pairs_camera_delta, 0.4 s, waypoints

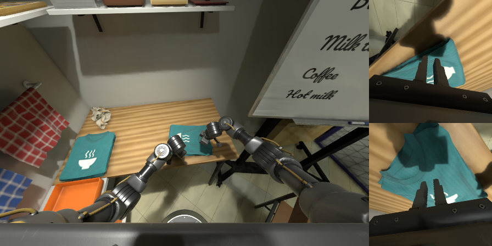R 124 127 865, -19 43 88, -51 72 -46, 15. L -47 197 804, -3 43 90, -75 -60 26, 14. Base. Head 0 49. Camera 829, 0 -66 -75

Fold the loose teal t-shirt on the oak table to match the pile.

R: position x=+9 y=+20 z=+14 rotation rx=-2.8 ry=-7.4 rz=-24.7 | L: position x=-21 y=-30 z=+57 rotation rx=-6.4 ry=+12.9 rz=+20.9 grip=-1 | base forward=+0 left=+0 turn_left=+0.0
